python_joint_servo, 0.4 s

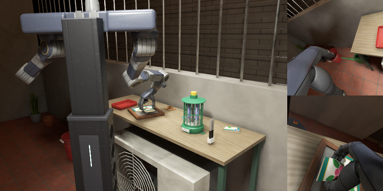R joints -18 50 69 53 -23 -109 -138, 485 -190 50, -1 -1 -100, -33 94 0, 55, tips 15 9 124, 24 79 125, 6 81 125, -10 43 56, -22 42 51. L joints 57 62 -56 110 48 -97 28, 497 269 330, 0 0 -100, -100 0 0, 96, tips 15 12 123, 21 -106 124, 4 -106 125, -13 -107 122, -28 -104 102. Torso joints 675. Base. Camera -1032 -297 568, 96 8 -27, 8 -100 -3
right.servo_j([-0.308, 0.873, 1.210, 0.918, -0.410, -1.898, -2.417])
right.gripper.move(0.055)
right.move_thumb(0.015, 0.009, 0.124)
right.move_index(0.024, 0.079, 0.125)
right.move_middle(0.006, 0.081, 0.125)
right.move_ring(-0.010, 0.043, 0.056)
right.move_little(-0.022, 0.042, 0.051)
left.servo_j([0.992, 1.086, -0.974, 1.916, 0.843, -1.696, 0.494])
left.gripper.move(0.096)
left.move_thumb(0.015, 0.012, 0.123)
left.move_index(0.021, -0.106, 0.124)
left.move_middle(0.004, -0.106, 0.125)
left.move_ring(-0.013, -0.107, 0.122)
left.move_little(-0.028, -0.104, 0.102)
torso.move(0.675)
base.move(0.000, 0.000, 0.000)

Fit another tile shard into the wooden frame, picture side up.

right.servo_j([-0.294, 0.864, 1.210, 0.889, -0.404, -1.879, -2.419])
right.gripper.move(0.041)
right.move_thumb(0.016, 0.025, 0.123)
right.move_index(0.023, 0.071, 0.125)
right.move_middle(0.007, 0.075, 0.125)
right.move_ring(-0.010, 0.044, 0.055)
